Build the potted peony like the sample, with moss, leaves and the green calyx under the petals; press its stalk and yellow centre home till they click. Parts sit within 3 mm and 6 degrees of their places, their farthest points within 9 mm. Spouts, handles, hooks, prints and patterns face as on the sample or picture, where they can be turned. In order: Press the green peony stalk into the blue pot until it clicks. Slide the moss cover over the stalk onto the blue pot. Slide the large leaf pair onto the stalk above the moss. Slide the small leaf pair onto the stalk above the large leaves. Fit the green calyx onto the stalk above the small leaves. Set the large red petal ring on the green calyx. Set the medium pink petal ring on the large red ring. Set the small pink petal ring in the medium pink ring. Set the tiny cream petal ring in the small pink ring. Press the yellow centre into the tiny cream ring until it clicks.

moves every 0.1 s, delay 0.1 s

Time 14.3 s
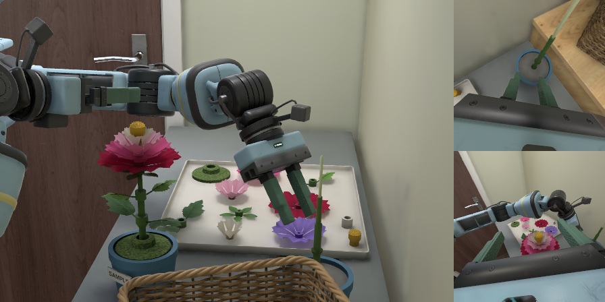C521 R456566491555521581583490446110e418611394 L526616489539578451421501439043e461591578

L483501553500493500500
L484504553500489500500
L485506553499486501500
L485507554499484501500
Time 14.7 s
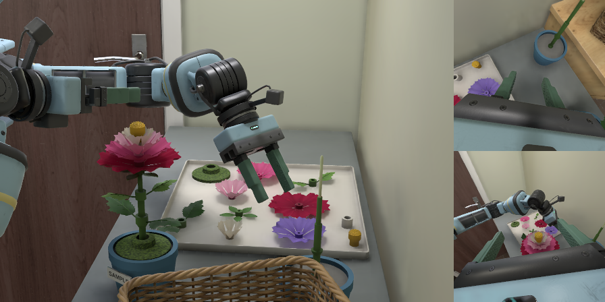C521 R456566491555521581583490446110e418611394 L519616512544578455428501431053e456593602

L485509554500483500500
L485509551500482500500
L486509549500481500500
L487509548500481500500e477498530
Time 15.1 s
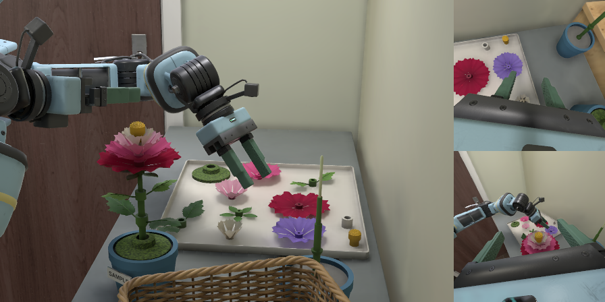C521 R456566491555521581583490446110e418611394 L512620535554577467448500415053e446595620

L487509547500482500500e476498528
L488508546500482500500e477498524
L487509546500481500500
L487510546500481500500
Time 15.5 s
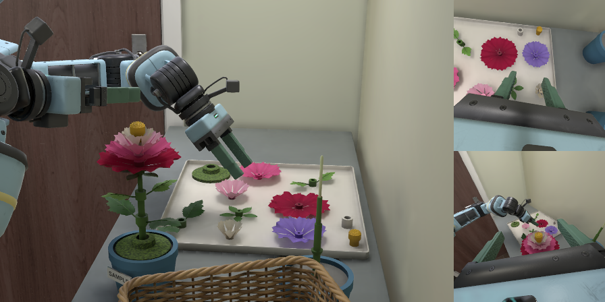C521 R456566491555521581583490446110e418611394 L506624556562577483473499404053e436595632

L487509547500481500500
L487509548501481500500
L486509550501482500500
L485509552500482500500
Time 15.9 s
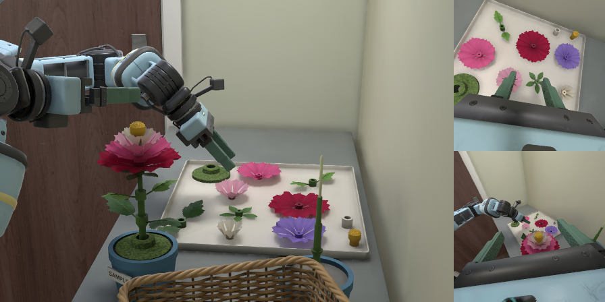C521 R456566491555521581583490446110e418611394 L501628576565576501502499400053e425594641

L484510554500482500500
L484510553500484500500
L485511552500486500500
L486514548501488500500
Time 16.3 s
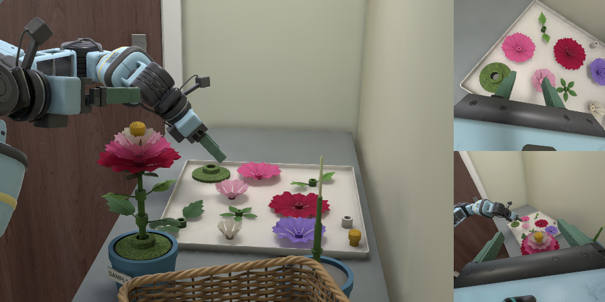C521 R456566491555521581583490446110e418611394 L494632599562576517528499404053e410591650

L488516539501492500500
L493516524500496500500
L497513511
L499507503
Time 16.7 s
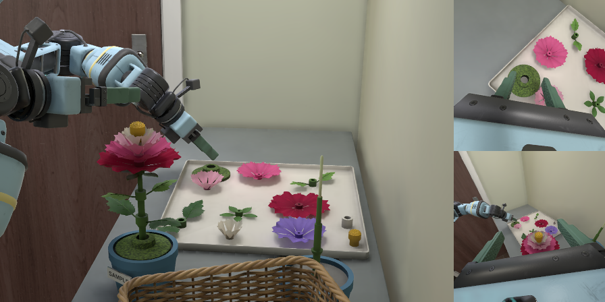C521 R455566491555521581583490446110e418611394 L489638616560576525540499408053e399587653

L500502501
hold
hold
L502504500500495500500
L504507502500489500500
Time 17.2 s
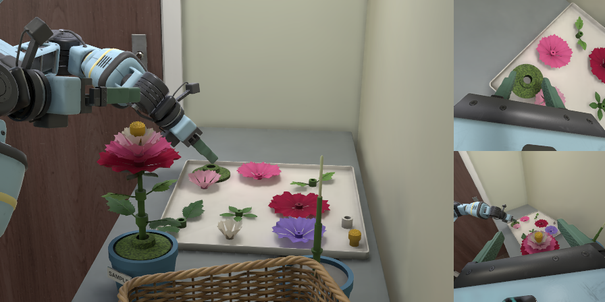C521 R456566491555521581583490446110e418611394 L489640617560576525540499408053e399587654

L504508502500486500500
L503507502500485500500
L502508502500485501500e520509492
L501508502500485501500e519507492
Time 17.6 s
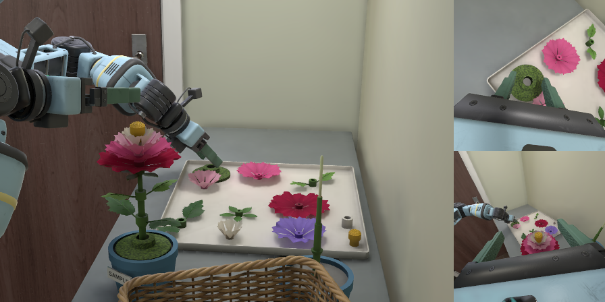C521 R456566491555521581583490446110e418611394 L491643618554576536557499418053e406592651

L501508501500486500500
L500509500500489500500
L500506500500494500500
hold
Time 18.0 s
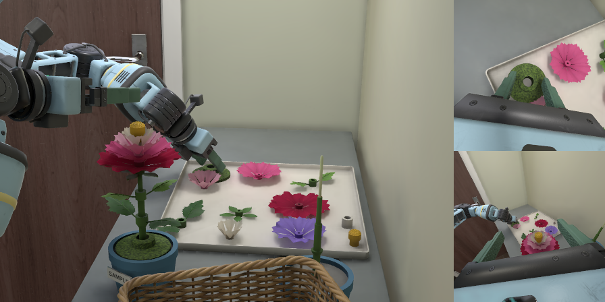C521 R456566491555521581583490446110e418611394 L491647618545577546572499431053e413595648

hold
L500500500500500500481
hold
hold
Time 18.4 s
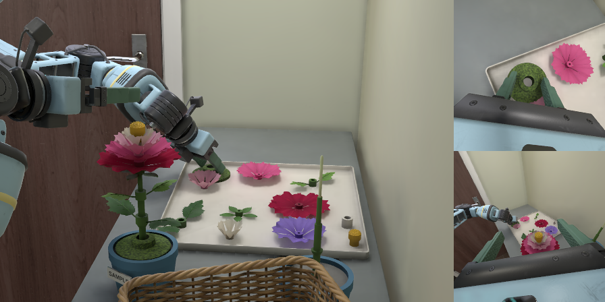C521 R455566491555521581583490446110e418611394 L491648618544577547573499432043e413595648

hold
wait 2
L503496503
L507492505
L507489505
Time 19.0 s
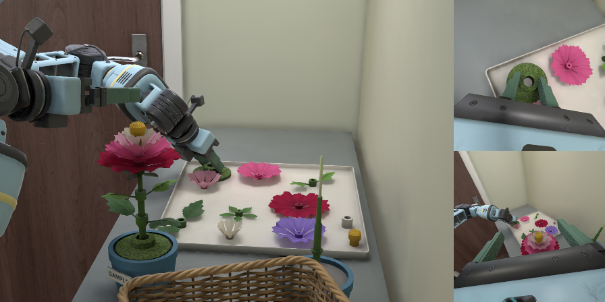C521 R456566491555521581583490446110e418611394 L492646619544577547573499432037e413595648

L505489503
L504488504
L503486505
L503480506500502500500
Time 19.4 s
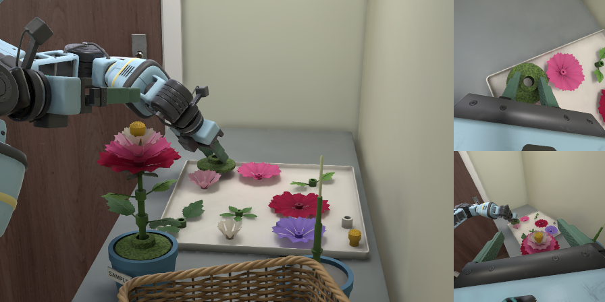C521 R456566491555521581583490446110e418611394 L494641621544577547573499432037e413594648

L504474503500504500500
L506466491500507500500
L509461477500510500500
L512464463501512500500
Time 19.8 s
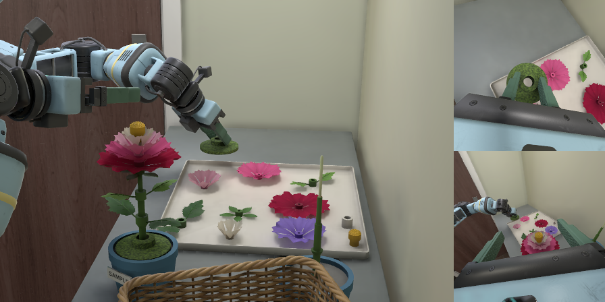C521 R455566491555521581583490446110e418611394 L496629619548577543567499426037e413591649

L513471454501514500500e527496486
L513475450500515500500e528497484
L513477449500517500500e527498483
L513479448500518500500
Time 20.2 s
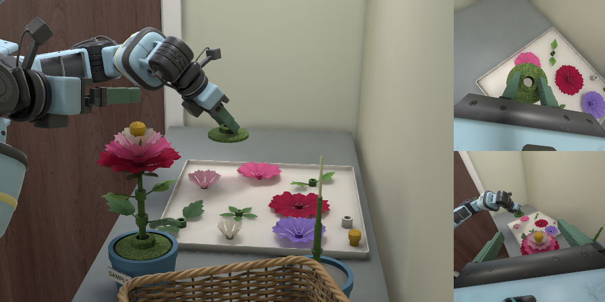C521 R456566491555521581583490446110e418611394 L502616599556576532550500414037e423590643

L514479448500518500500
L513480448499519500500
L512481450499519500500
L512481451500519500500
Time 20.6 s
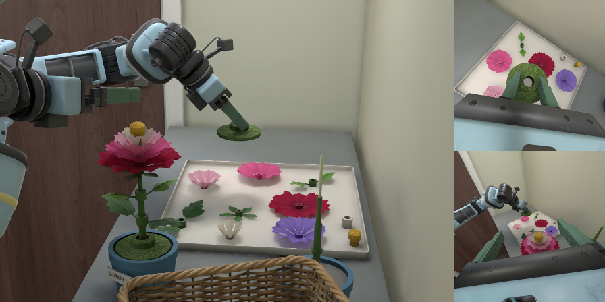C521 R456566491555521581583490446110e418611394 L507607577562577516524500403037e435589634

L512481452500519500500
L512481453499519500500e519491477
L511481454499519499500e516490479
L511481453500519499500
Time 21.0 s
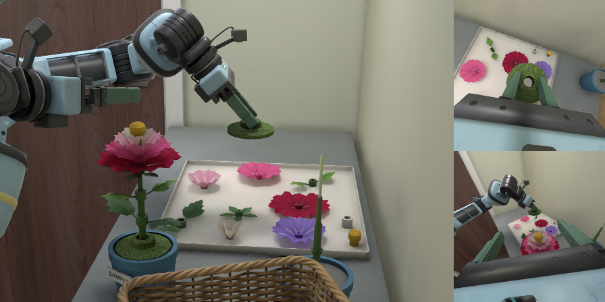C521 R456566491555521581583490446110e418611394 L512598556564577497496500400037e445587623

L511482453500519500500
L511482453500519500500
L512480452499519499500
L512480451499519499500
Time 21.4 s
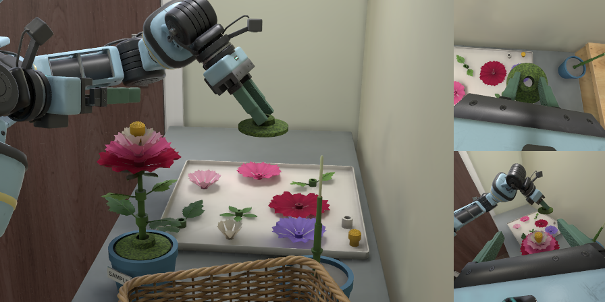C521 R456566491555521581583490446110e418611394 L517591535561577479467501405037e452583611

L512480449500519500500
L512480448500518500500
L512481447500518499500
L512483448500517499500
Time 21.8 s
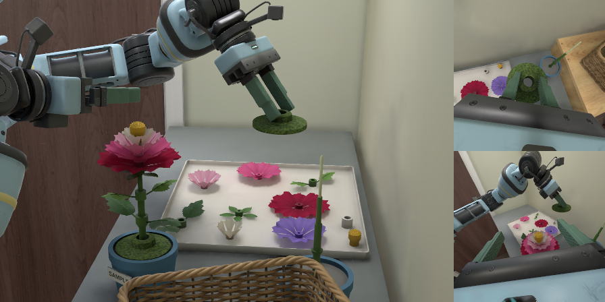C521 R456566491555521581583490445110e418611394 L522582513552577463442500418037e459578594

L513484448499515499500
L513487448499513499500
L513490450500512499500
L512495457500509500500
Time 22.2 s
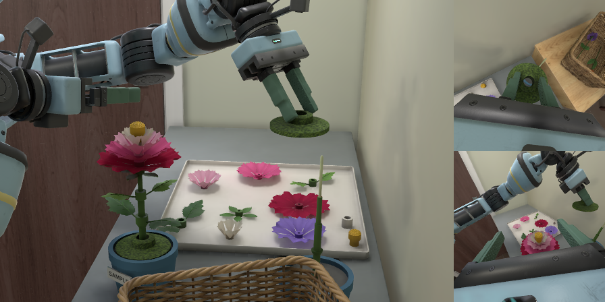C521 R456566491555521581583490446110e418611394 L527576490543577452425500433037e461572572

L510499466500506500500
L510501472500504499500
L508505477
L505509483
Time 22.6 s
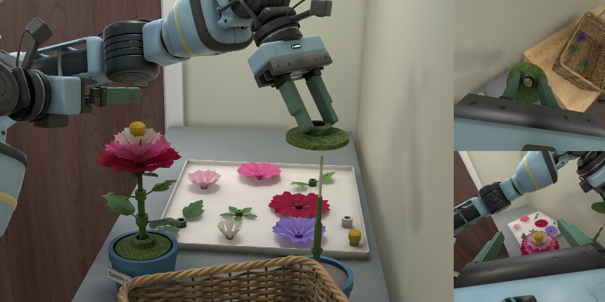C521 R456566491555521581583490446110e418611394 L531575475538577448419500441037e456565550

L503507492
L502503498500500500500
hold
hold
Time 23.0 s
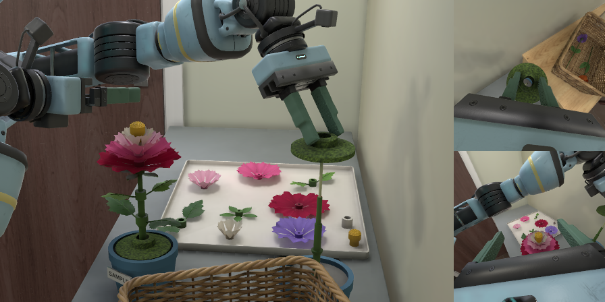C521 R456566491555521581583490446110e418611394 L533577472538577449419501441037e453563542

L500505500
L500511500
L500519500
L500524500
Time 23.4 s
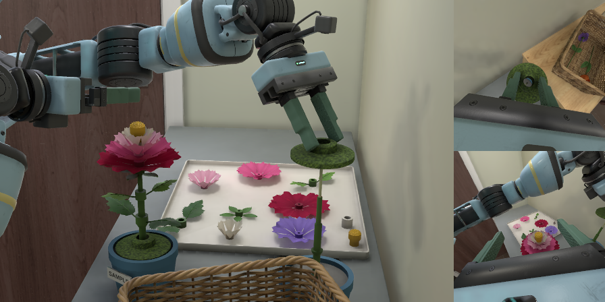C521 R456566491555521581583490446110e418611394 L533581472539577449419501441037e454565544

L500523500
L500518500
L500510501
hold
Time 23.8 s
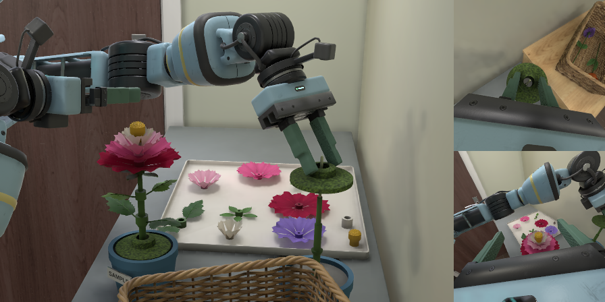C521 R456566491555521581583490446110e418611394 L533590472538577449419501441037e457573549

L500500500
hold
L500501500
L500508500
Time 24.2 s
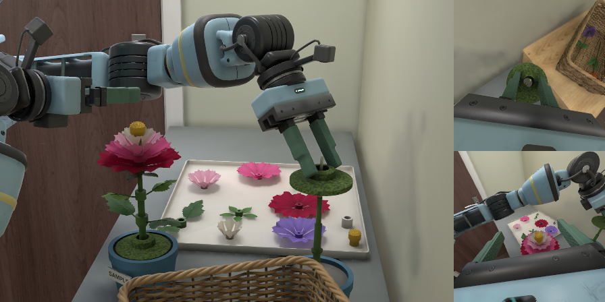C521 R456566491555521581583490446110e418611394 L533590472538577449419501441037e458573550

L500517500
L500528500
L500537500
L500541500
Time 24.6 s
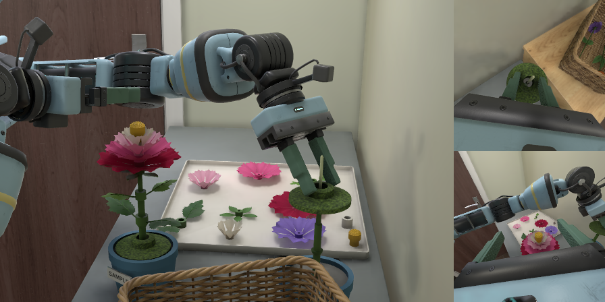C521 R455566491555521581583490446110e418611394 L533599472538577449419501441037e459578552

L500540500
L499533500
L500525501
L500518500
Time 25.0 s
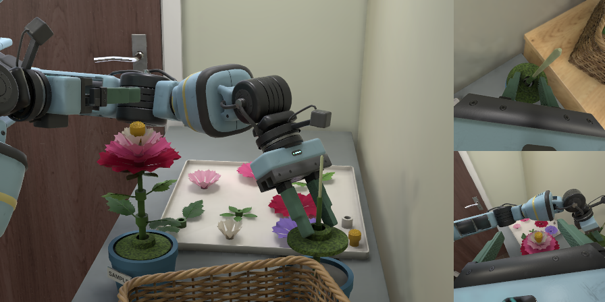C521 R456566491555521581583490446110e418611394 L533615472538577448419501441037e460588556

L500517500
L500521500
L500525500
L500522500
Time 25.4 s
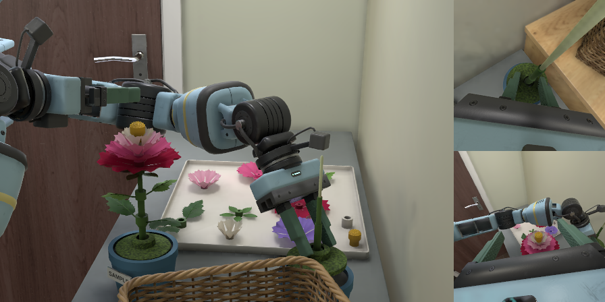C521 R455566491555521581583490446110e418611394 L533623472538577448419500441037e460593557

L500515500500500500511
L499507500
hold
L500500500
